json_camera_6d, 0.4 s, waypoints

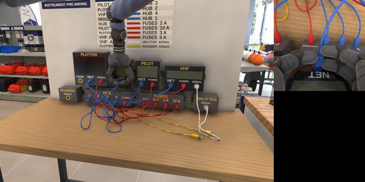R -91 -37 1073, -1 90 43, -98 -9 17, 7, tips 0 -15 158, 15 11 159, -15 16 159. Base. Camera 413, 0 -96 -28
{"arm": {"position": [-0.091, -0.037, 1.073], "rotation": [-0.190, 0.418, -0.888, -0.982, -0.094, 0.166], "gripper": 0.007, "thumb": [0.000, -0.015, 0.158], "index": [0.015, 0.011, 0.159], "middle": [-0.015, 0.016, 0.159]}, "base": [0.000, 0.000, 0.000]}

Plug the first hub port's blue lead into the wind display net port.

{"arm": {"position": [-0.089, -0.039, 1.083], "rotation": [-0.191, 0.419, -0.888, -0.981, -0.095, 0.167], "gripper": 0.000, "thumb": [0.000, 0.006, 0.143], "index": [0.015, -0.005, 0.149], "middle": [-0.015, -0.004, 0.149]}, "base": [0.000, 0.000, 0.000]}
